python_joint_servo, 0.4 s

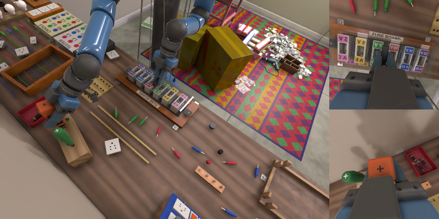R joints -7 46 40 -45 -59 67, 795 -258 1012, 54 -54 -64, -70 -71 0, 46. L joints -19 3 109 3 -93 -10, 491 60 960, 29 -16 -94, -49 -87 0, 18. Torso joints 782. Base. Camera 1002 107 1529, -53 1 -85, -16 98 11
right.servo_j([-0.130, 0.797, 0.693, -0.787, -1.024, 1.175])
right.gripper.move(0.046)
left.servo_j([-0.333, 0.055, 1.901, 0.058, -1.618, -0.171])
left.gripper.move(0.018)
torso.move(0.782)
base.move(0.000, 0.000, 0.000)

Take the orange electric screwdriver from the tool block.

right.servo_j([-0.130, 0.798, 0.689, -0.786, -1.024, 1.174])
right.gripper.move(0.036)
left.servo_j([-0.348, 0.033, 1.916, 0.052, -1.611, -0.157])
left.gripper.move(0.000)
